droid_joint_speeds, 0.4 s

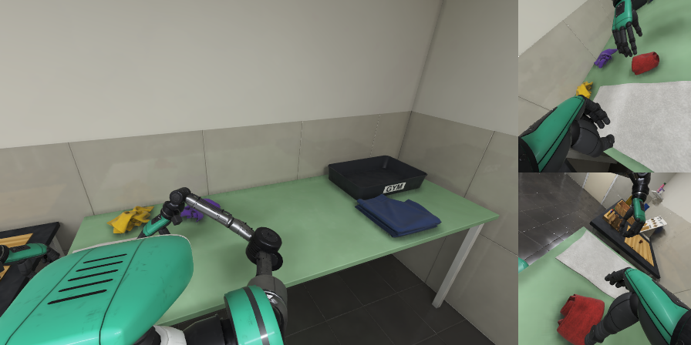R joints 95 27 -63 84 99 -81 -33, 549 2 134, -1 0 -100, 2 100 0, 96, tips 15 -12 123, 21 106 124, 4 106 125, -12 107 122, -28 104 102. L joints 71 78 -38 103 104 -71 -24, 537 326 149, 6 -6 -100, -71 70 -9, 19, tips 15 -30 124, 21 -64 125, 4 -64 126, -13 -64 121, -28 -66 109. Torso joints 143. Base. Camera -192 -113 774, 84 -31 -45, -34 -94 1

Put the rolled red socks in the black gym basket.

[-0.36, 0.19, 0.10, 0.08, 0.20, 0.23, -0.47, 0.00, 0.000, 0.000, 0.000, 0.000, 0.000, 0.000, 0.000, 0.000, 0.000, 0.000, 0.000, 0.000, 0.000, 0.000, 0.000, 0.00, 0.00, 0.00, 0.00, 0.00, 0.00, 0.00, 0.80, 0.000, 0.000, 0.000, 0.000, 0.000, 0.000, 0.000, 0.000, 0.000, 0.000, 0.000, 0.000, 0.000, 0.000, 0.000, 0.000, 0.000, 0.000, 0.000]
